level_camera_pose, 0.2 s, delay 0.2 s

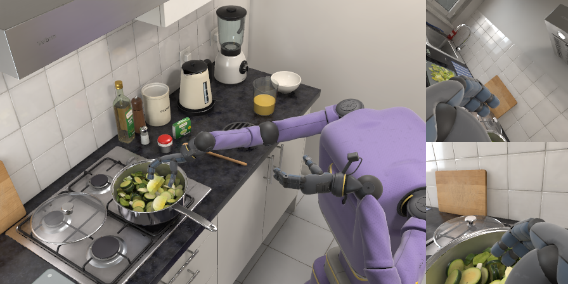R -190 1107 1186, -35 72 -60, -90 -9 42, 61, tips 17 2 106, 26 79 107, 7 79 107. L 210 838 948, -56 7 83, 82 -7 56, 83, tips 17 11 104, 26 -92 107, 7 -92 107. Camera 2173, 0 62 78, 100 1 0
R452777546465572440410491542061t500500500i500500500m500500500 L553710487444507583582493556083t500500500i500500500m500500500

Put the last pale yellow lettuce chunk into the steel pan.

R463766561469568433407491534083t500487499i500512500m500513500
